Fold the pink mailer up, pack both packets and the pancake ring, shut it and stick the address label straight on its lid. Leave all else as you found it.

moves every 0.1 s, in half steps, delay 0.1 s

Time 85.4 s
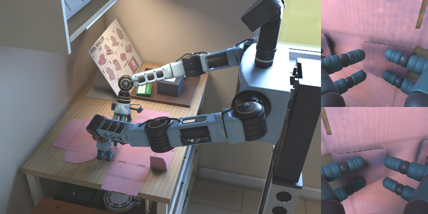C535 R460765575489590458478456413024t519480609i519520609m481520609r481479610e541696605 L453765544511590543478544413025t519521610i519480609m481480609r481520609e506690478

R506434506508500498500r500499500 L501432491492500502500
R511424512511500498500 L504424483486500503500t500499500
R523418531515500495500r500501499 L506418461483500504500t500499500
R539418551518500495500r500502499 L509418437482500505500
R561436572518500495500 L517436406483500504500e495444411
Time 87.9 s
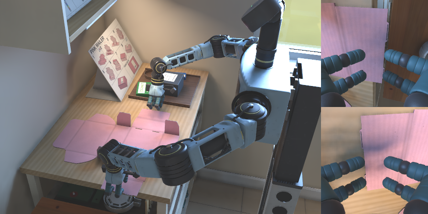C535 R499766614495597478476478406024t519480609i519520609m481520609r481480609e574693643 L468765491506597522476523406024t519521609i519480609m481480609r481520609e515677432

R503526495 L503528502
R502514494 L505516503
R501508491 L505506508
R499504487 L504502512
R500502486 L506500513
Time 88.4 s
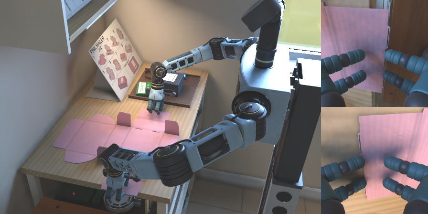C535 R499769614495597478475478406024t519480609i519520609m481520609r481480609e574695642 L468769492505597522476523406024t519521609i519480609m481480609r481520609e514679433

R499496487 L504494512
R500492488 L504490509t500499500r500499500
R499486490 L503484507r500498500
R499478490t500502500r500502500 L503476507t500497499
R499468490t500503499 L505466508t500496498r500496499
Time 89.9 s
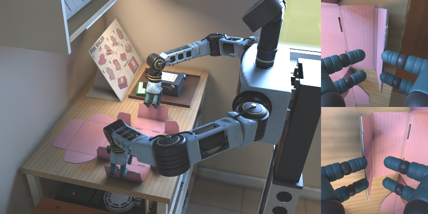C535 R496752602495598479475478406020t519484607i519520609m481520609r481484607e569690642 L471752504505598521476522406019t519516607i519480609m481480609r481516607e512671435

R509510527t500499502r500498502 L495510471t500501502r500502502
R513512539t500498502r500498502 L491512459t500502502r500502502
R514508545t500497502r500497502 L490508453t500503502r500503502
R513496539 L493496460t500503501
R512480526t500498500r500498500 L497482472r500502500
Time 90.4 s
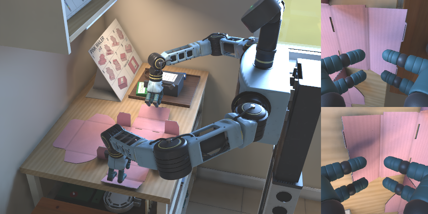C535 R497754607495597478476478406022t519482609i519520609m481520609r481482609e572690643 L469753498505597522476523406022t519518609i519480609m481480609r481518609e514672432

R519472500504500500500r500498500 L505476503494500501500
R527466472508500498500t500499500 L513474535489500502500
R539462439515500495500 L520474572483500504500
R547460411520500494500 L528476601480500506500
R550468389523500493500 L532484620480500506500
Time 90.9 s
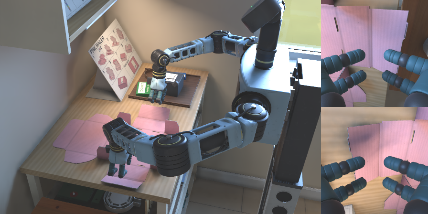C535 R503747602496599485475484404024t519480609i519520609m481520609r481480609e574687645 L471749504504599515475515404023t519520609i519480609m481480609r481520609e511670437

R545480377523500493500 L537496628482500505500
R539496373520500494500 L537510631485500505500
R533514381518500495500 L537522631488500504500e467508629
R524536411512500496500 L537532628491500504500e477512632
R517554444e468522468 L536540623491500504500e488522630
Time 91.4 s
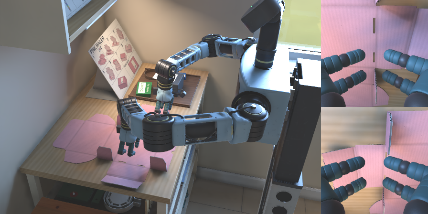C535 R510747580500600499475499403024t519480609i519520609m481520609r481480609e562691637 L477751529501600503475504403023t519520609i519480609m481480609r481520609e503670460

R509560475503500499500 L529562599
R504556491 L523580572496500502500
R503540495 L515586540
L507580519
R502508497 L504566505
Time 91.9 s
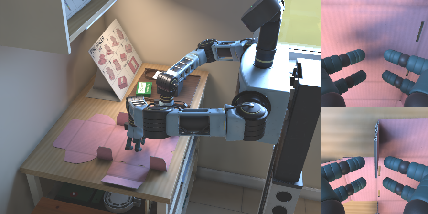C535 R511757577500600500475500403024t519480609i519520609m481520609r481480609e560694634 L481763543501600500475500403023t519520609i519480609m481480609r481520609e503676476

L501550498
L502532497
hold
Lt500501501r500501501
hold
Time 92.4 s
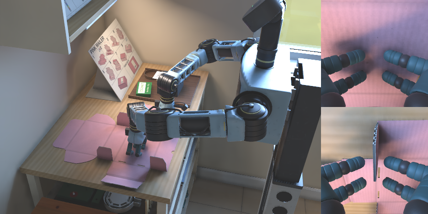C535 R511757577500600500475500403024t519480609i519520609m481520609r481480609e560694634 L481769544500600500475500403023t519519608i519480608m481480608r481519608e504681479

Li500499502m500499502r500501502
Lt500501502
hold
Lt500501503i500499503r500501503
R497500501 Lm500499503
Lr500502503
Lt500502503m500498503
Lr500502503
Li500498503
hold
R498500499 Lt500502503
hold
Rt500505500i500495500m500495500r500505500 Li500497503m500497503
hold
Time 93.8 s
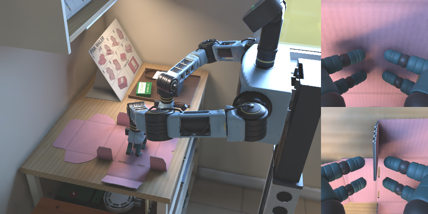C535 R511757577500600500475500403024t519480609i519520609m481520609r481480609e560694634 L481769544500600500475500403023t519520609i519481609m481481609r481520609e504681479

Rt500505500
Rt500505500i500495500m500495500r500505500 Lr500503503
Rt500505500i500495500m500495500r500505500
Rt500505500m500495500r500505500 Lt500503503m500496502
Rt500505500i500495500m500495500r500505500
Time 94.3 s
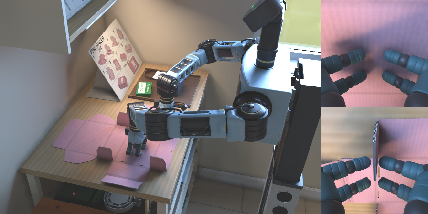C535 R511757577500600500475500403006t519489609i519512609m481512609r481488609e560694634 L481769544500600500475500403023t519520609i519481609m481481609r481520609e504681479

Rt500505500i500495500m500495500r500505500 Li500496503
Rt500505500i500495500m500495500r500505500
Rt500499500i500500501m500495500r500505500
Rt500501499i500498499m500499499r500501499
Rt500503497i500495496m500497497r500503497
Rt500506495i500492493m500494494r500506494 Lr500504503
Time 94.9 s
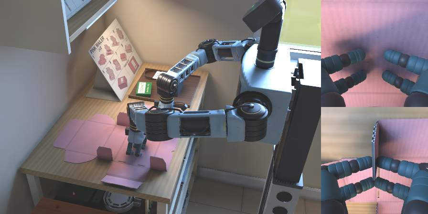C535 R511757577500600500475500403000t519493609i519509609m481507609r481493609e560694634 L481769544500600500475500403023t518520609i519481609m481480609r481520609e504681479

Ri500492493m500493494r500507494 Lm500496502
R498498499t500506496i500492494 Lt500504503i500495503
R495496497
R491494496
R485492498
R481492500 L502520497500500500500
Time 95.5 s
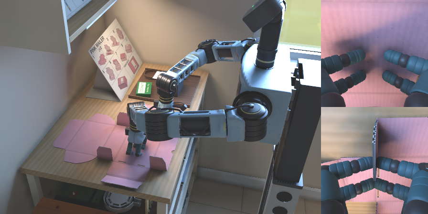C535 R510757577500600500475500403000t519494608i519508608m481505607r481494607e560694634 L481769544500600500475500403023t518520609i519481609m481480609r481520609e504681479

R475492503 Lm500496503
R469494504
R463494505 Li500494503r500504503
R456498505
R454502506 Lm500497503r500504503
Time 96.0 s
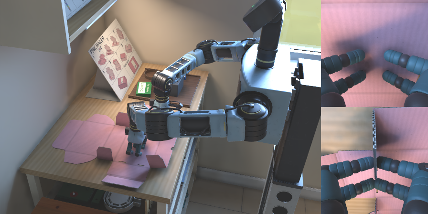C535 R505756577500600500475500403000t519494608i519508609m481505607r481494607e558694632 L481769544499600500475500403024t518520609i519480609m481480609r481520609e504681479

R451510506 Lt500504504
R450516508
R451524509
R455530511 Lt501505504
R460536510 Li500496503m500497502
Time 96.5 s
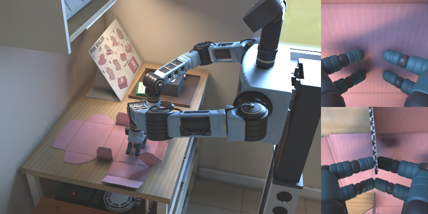C535 R495759579501600500475500403000t519494608i519508608m481505607r481494607e553694627 L481769544499600500475500403024t518519609i519479609m481480609r481520609e504681479

R464540508
R472536506
R483526504t500504498 Li500497503
R492516502 Lt499506504
Lm500498502
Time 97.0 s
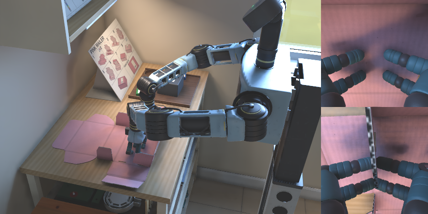C535 R491764580500600500475500403000t519494608i519508608m481505607r481494607e551696624 L481769544500600500475500403024t519520609i519479609m481480609r481520609e504681479

hold
Li500497503
Lr500503502
R498500499 Li500497503
hold
L503520492r500502502
hold
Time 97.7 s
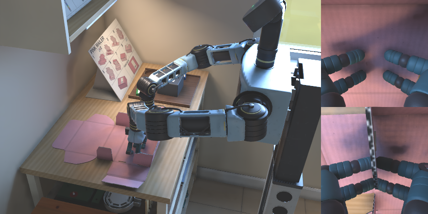C535 R490764580500600500475500403000t519494608i519508608m481505607r481494607e551696624 L481769544499600500475500403024t518520609i519480609m481480609r481521609e504681479

Rt500504498m500494496r500506496
Rt500502499i500496497m500497498r500503498 Li500498503
Rt500499500i500501500m500501500r500499500
Rt500497500i500503500m500503500r500497500
Rt500495500i500504500m500505500r500495500
Rt500486500i500513500m500513500r500487500 Lr500501502
Rt500482502i500516502m500518503r500482503
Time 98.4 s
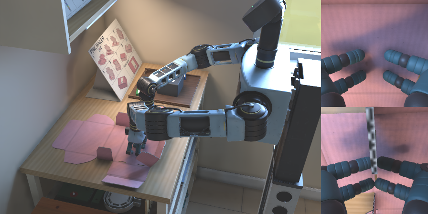C535 R490764580500600500475500403005t519490608i519511609m481509608r481490608e551696624 L481769544500600500475500403024t518520609i519480609m481480609r481521609e504681479

hold
Lt501505503m500497501
hold
Lt500505503i500498502
R497486501 Lm500498501
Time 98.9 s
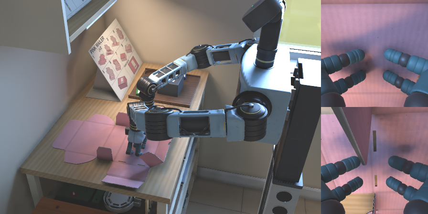C535 R490764580500600500475500403036t519474610i519526610m481526610r481474610e551696624 L481769544500600500475500403024t520520609i519480609m481479609r481521609e504681479

R491468506 Lr500500501
R478450512
R463440517
R445448519 Li500499503m500499502
R431468522 Lr500500502
